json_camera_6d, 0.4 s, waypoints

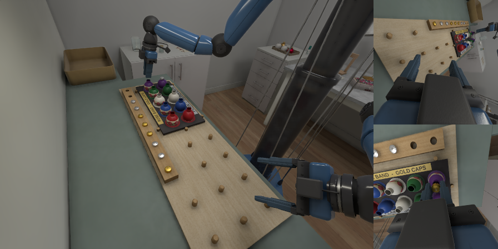R -204 -262 876, -22 78 58, -47 -61 64, 23. L 179 128 394, -67 6 74, 17 -96 23, 75. Base. Camera 511, 7 -75 -66
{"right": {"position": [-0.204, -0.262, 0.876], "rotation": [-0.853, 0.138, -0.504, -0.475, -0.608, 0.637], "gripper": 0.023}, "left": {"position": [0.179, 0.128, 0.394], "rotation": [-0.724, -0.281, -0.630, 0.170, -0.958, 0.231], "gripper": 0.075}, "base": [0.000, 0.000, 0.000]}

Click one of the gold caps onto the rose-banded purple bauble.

{"right": {"position": [-0.204, -0.250, 0.886], "rotation": [-0.853, 0.137, -0.504, -0.475, -0.607, 0.637], "gripper": 0.000}, "left": {"position": [0.179, 0.128, 0.394], "rotation": [-0.724, -0.281, -0.631, 0.170, -0.958, 0.231], "gripper": 0.075}, "base": [0.000, 0.000, 0.000]}
